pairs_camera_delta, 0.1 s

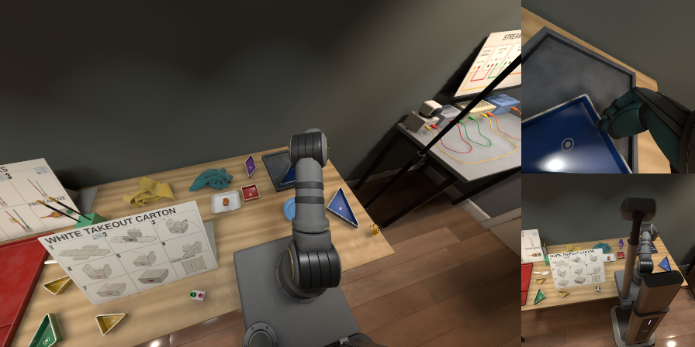R 212 -32 915, -15 78 61, 10 -60 79, 0, tips 17 33 104, 17 44 105, 4 41 104. Base. Camera 747, 0 -61 -79

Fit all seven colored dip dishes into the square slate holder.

position x=+0 y=+4 z=+6 rotation rx=-0.1 ry=+0.0 rz=+0.1 thumb thumb_x=-3 thumb_y=+32 thumb_z=-19 index index_x=-2 index_y=-19 index_z=-11 middle middle_x=+0 middle_y=-8 middle_z=-5 | base forward=+0 left=+0 turn_left=+0.0
